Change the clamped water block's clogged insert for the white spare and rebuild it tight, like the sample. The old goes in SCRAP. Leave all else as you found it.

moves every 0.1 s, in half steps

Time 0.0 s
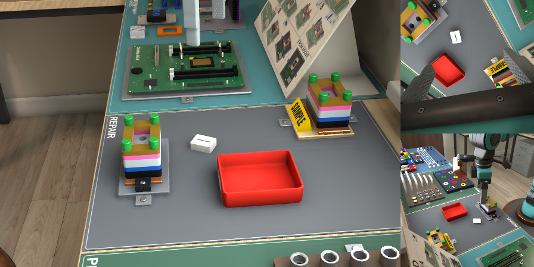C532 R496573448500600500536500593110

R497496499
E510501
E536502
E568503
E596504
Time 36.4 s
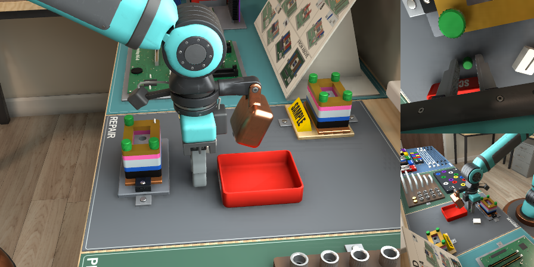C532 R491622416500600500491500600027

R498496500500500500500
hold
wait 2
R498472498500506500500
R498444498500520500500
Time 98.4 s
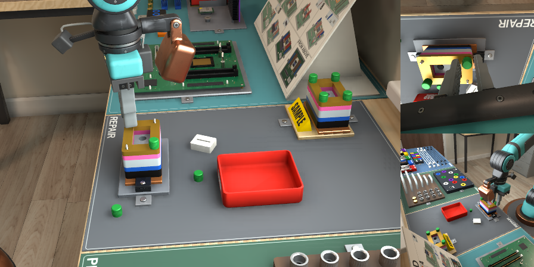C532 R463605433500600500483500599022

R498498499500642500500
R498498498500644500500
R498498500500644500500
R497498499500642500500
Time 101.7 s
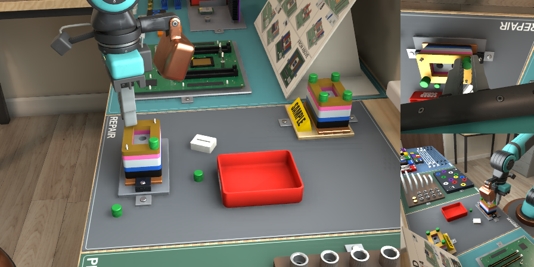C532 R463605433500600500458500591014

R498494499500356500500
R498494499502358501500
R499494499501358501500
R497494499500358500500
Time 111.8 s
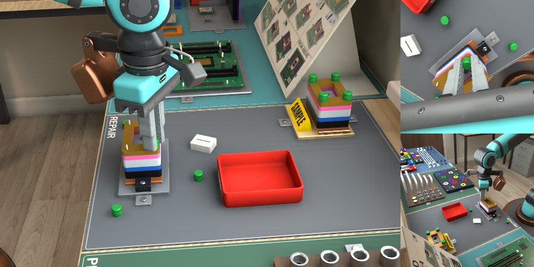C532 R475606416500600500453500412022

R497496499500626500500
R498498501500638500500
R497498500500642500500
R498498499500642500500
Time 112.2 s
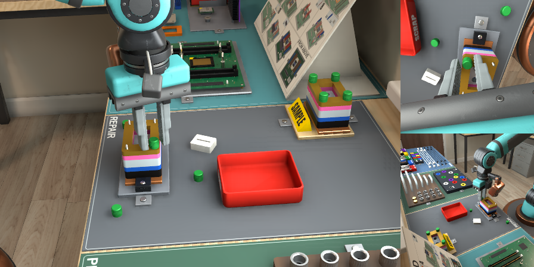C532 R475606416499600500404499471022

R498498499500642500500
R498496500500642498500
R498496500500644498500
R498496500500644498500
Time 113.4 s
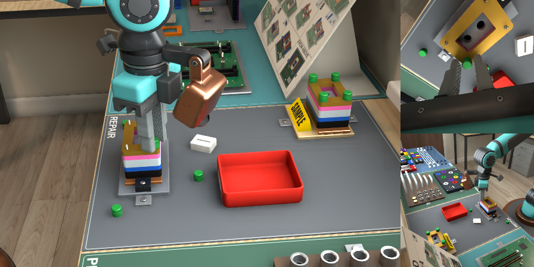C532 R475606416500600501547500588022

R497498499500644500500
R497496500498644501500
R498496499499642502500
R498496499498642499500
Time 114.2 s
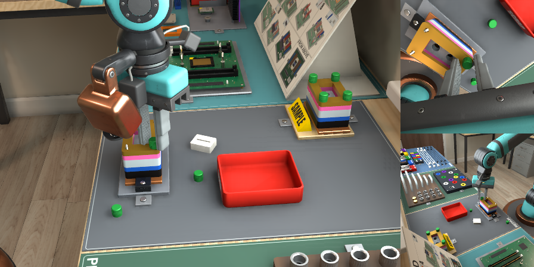C532 R475606416500600500579500438022

R497498499500598500500
hold
hold
hold
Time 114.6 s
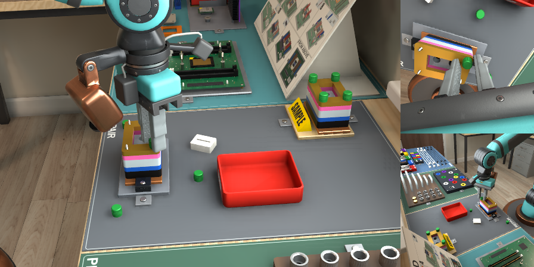C532 R475606416500600500555500416022

hold
hold
R498498499500454500478
R498498499500410500500
R498498499500374500500
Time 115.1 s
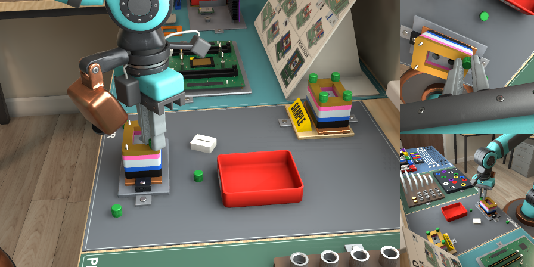C532 R475606416500600500570500429014

R499498499500362500500
R497498499500358500500
R498498501500358500500
R498498500500358500500
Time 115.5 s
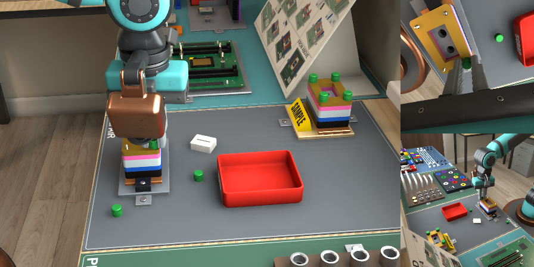C532 R475606416500600500600500501014

R498498500500358500500
R498498500500358500500
R498498499500358500500
R498498499500356500500
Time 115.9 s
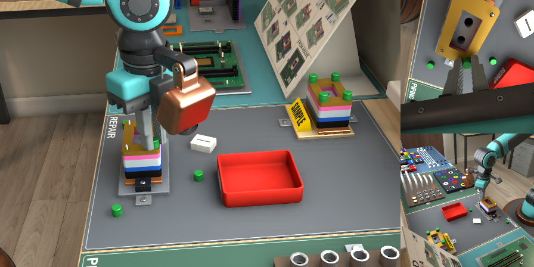C532 R475606416500600500568500574014

R497498500500356500500
R497498499502358499500
R498498501502358499500
R498498500500358500500
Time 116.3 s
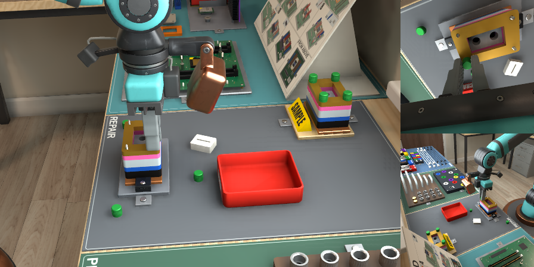C532 R475606416500600500492500600014

R498498500500358500500
R498498499500358500500
R498498499500358500500
R498498499500356500500
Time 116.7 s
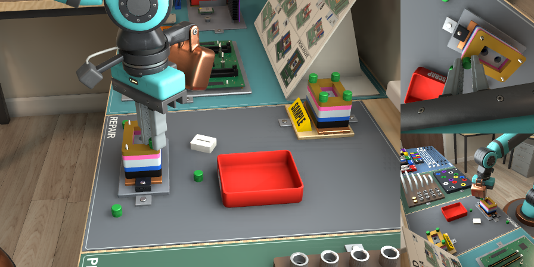C532 R475605416500600500422500562014

R497498500500356500500
R497498499500358500500
R498498499501358502500
R498498500500358502500
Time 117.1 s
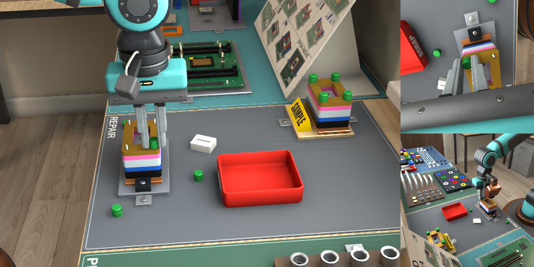C532 R475605416500600500400500495014

R498498500500358500500
R498498499500358500500
R498498499500364500500
R499498499500402500500
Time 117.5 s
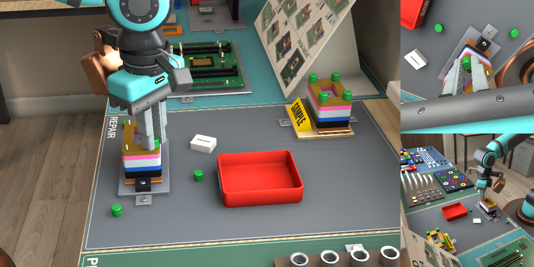C532 R475605416500600500443500418014

hold
R497498499499480498500
hold
hold
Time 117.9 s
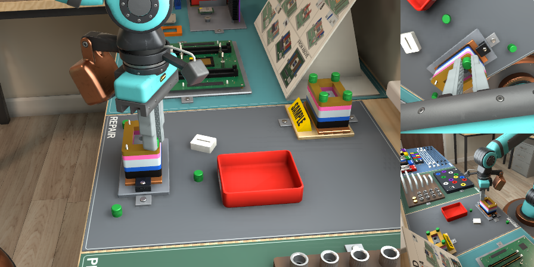C532 R475605416500600500464500407014

hold
R497498499500546500510
R497498499500592500508
R497498499500628500500
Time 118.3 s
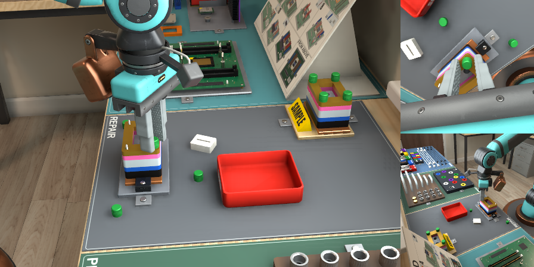C532 R475605416500600500446500416024

R500498500500638500500
R500498500500642500500
R498498499500642500500
R498496499500642500500
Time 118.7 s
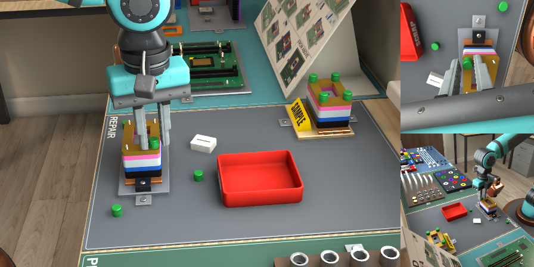C532 R475606416500600500404500471022

R496496499500642500500
R498498500500642500500
R498498500500644498500
R497498499499644498500
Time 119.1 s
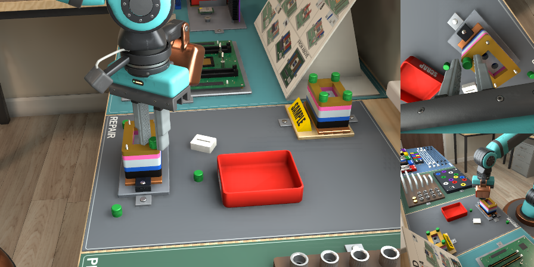C532 R475606416499600500419500559022

R497496500500642497500
R497498500501642499500
R498498499500642500500
R498498499500642500500
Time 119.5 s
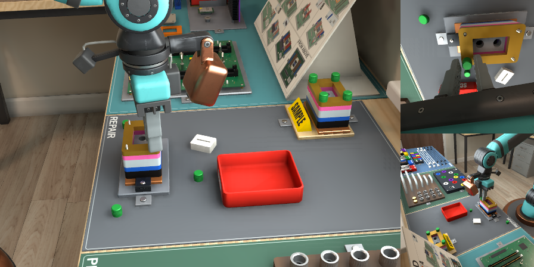C532 R475606416500600500478500597022

R498498500500642500500
R498496500500642500500
R498496501500644500500
R499498498500644500500
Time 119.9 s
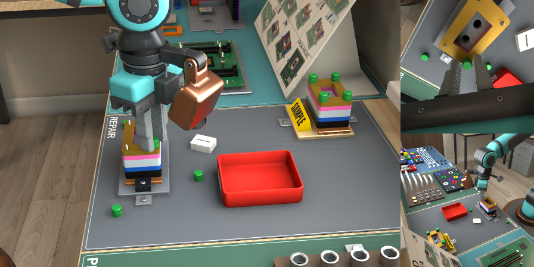C532 R475605416500600500564500577022

R499498498500642500500
R498498499500642500500
R498498499500642500500
R498498499500642500500
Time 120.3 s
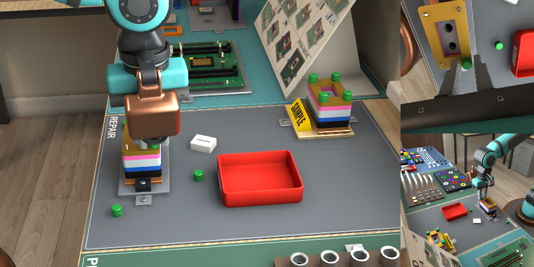C532 R475606416500600500600500505022

R498498500500642500500
R498496500500642500500
R498496501500636500500
R497498499500598500500
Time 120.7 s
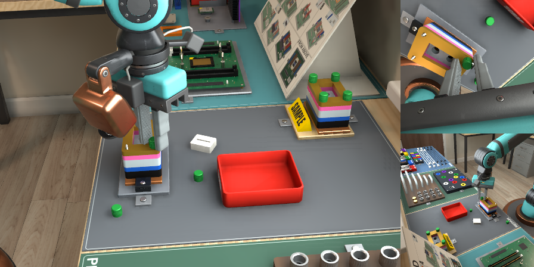C532 R475605416501600500572500431022

hold
R498498499
hold
hold
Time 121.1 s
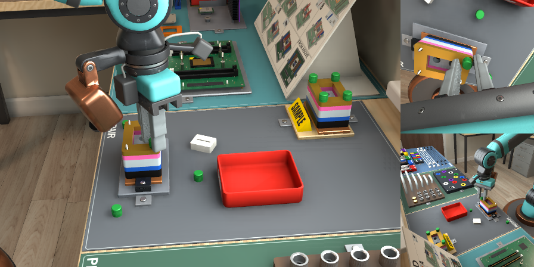C532 R475606416500600500554500416022

hold
R498498499500454500478
R498498499500410500500
R497498500500374500500
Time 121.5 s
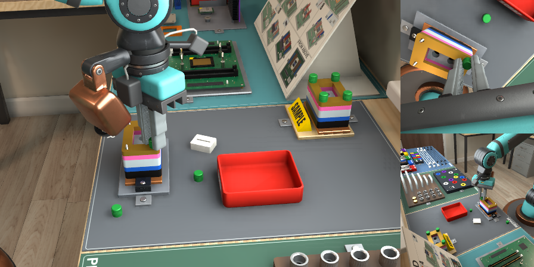C532 R475606416500600500577500436014

R499498499500362500500
R497498499500358500500
R497498499500358500500
R498498498500358500500
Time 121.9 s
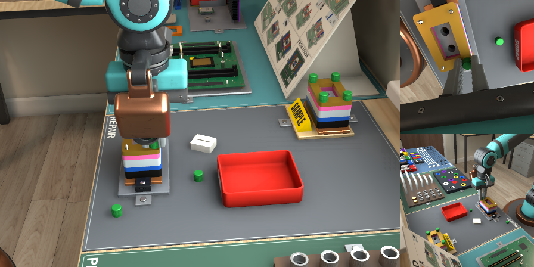C532 R475605416500600500599500511014

R498498498500358500500
R498498500500358500500
R498498499501356498500
R498498499501356498500
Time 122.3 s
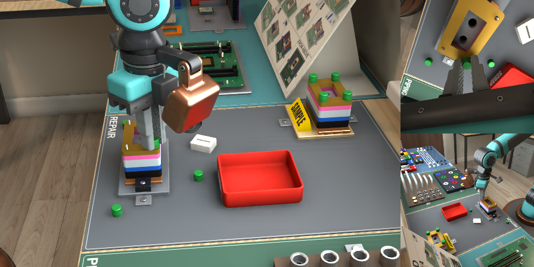C532 R475605416500600500559500580014

R499498499501358499500
R499498498500358500500
R500498500500358500500
R498498500500358500500
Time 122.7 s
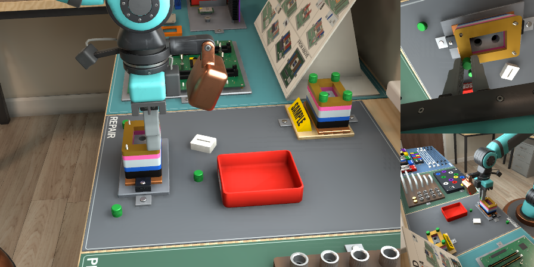C532 R475605416499600500482500598014

R498498500500358498500
R498498499502356499500
R498498499502356501500
R498498499500358500500
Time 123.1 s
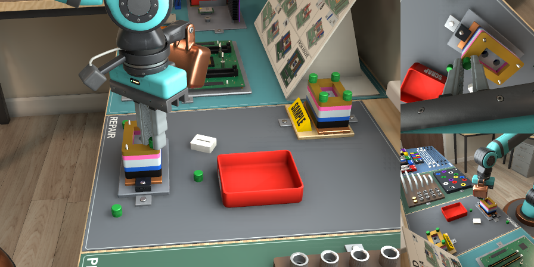C532 R475605416500600500415500553014

R499498498500358500500
R498498501500358500500
R498498501500358500500
R498498500500358500500
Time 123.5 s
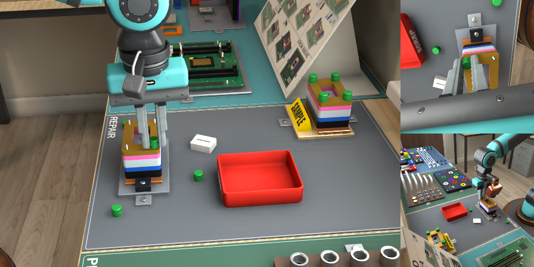C532 R475605416500600500403500475014

R498498500500356500500
R498498499500356500500
R498498499500364500500
R497498500500404500500
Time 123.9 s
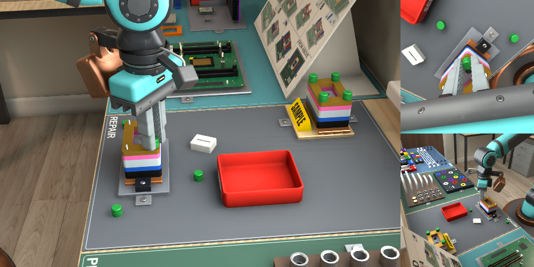C532 R475605416500600500451500413014

R497498499500448500500
hold
hold
hold
hold
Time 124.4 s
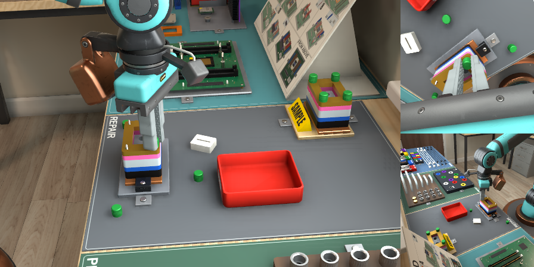C532 R475605416500600500464500407014

R497498499500544500510
R497498499500590500509
R498498501500626500500
R498498501500638500500
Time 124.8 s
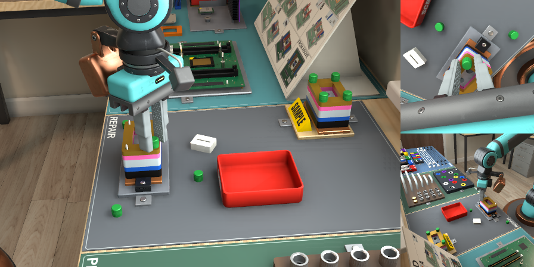C532 R475605416500600500438500421023

R499498499500642500500
R498498499500642500500
R498498499500644500500
R498498500500642500500
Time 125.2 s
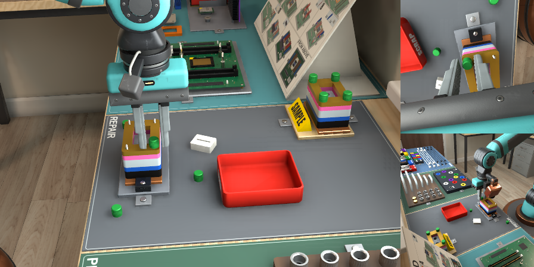C532 R475606416500600500400500501023

R498496500500642500500
R498496498500642498500
R497496499499644498500
R497498500499644498500
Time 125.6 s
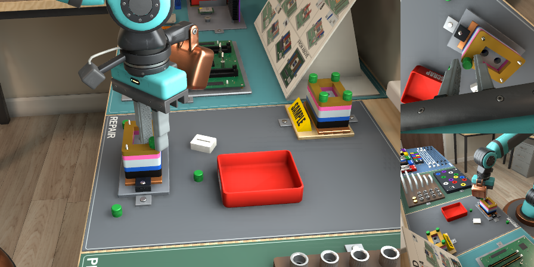C532 R475605416500600500425500567023

R497498500500642500500
R498498499500642500500
R498498499501642498500
R498498500500642498500
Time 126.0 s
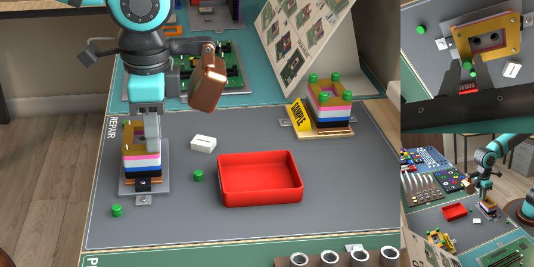C532 R475606416499600500498500600023

R498498500500642500500
R498498501500642500500
R499498498500642500500
R499496498500642500500
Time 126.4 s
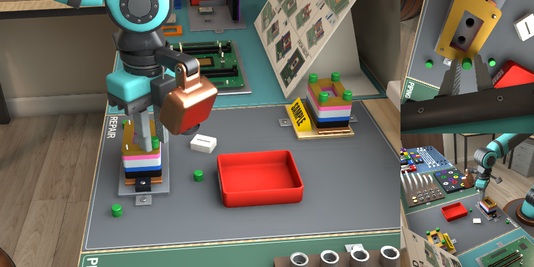C532 R475606416500600500578500562023

R498496499500642500500
R498496499500644500500
R498498499500644500500
R498498500500642500500
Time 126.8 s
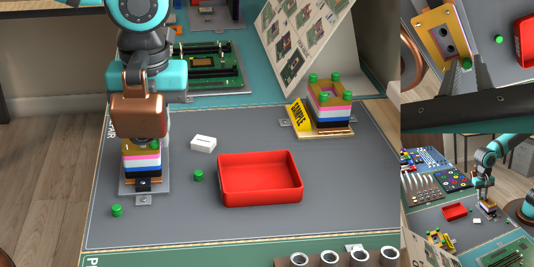C532 R475605416500600500599500484023

R498498500500642500500
R498498501501634502500
R497498499501598502500
hold
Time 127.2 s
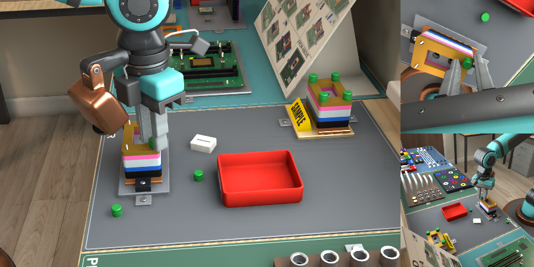C532 R475606416500600500561500421023

R498498499500520500500
hold
hold
hold
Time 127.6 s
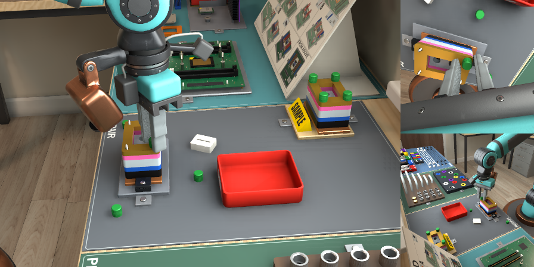C532 R475606416500600500554500416023

R498496499500454500478
R498496499500408500500
R497496500500372500500
R499496499500362500500
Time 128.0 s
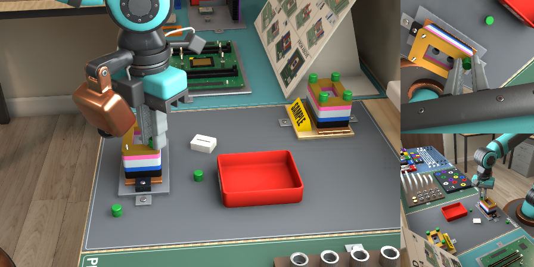C532 R475606416500600500583500444014

R497496499500358500500
R497496499499358498500
R498496498500358498500
R498496498500358498500
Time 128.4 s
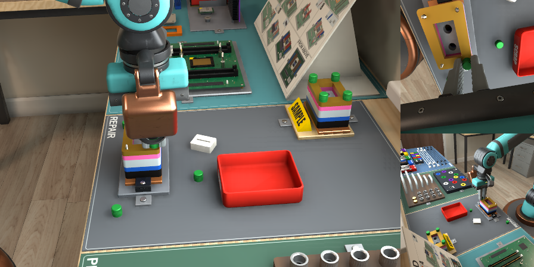C532 R475606416500600500598500521013

R498496500500356500500
R498496499500356500500
R498496499500358500500
R499496499501358499500
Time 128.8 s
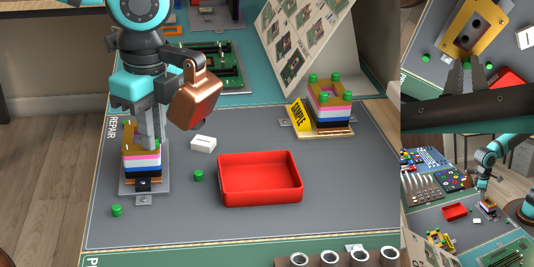C532 R475605416500600500551500586013

R499496498502358499500
R500496500502358499500
R498496500500358500500
R498496500500358500500
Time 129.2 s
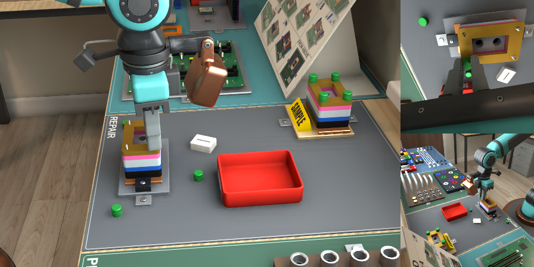C532 R475605416500600500472500596013

R498496499500356500500
R498496499500356500500
R498496499500356500500
R499496498500358500500
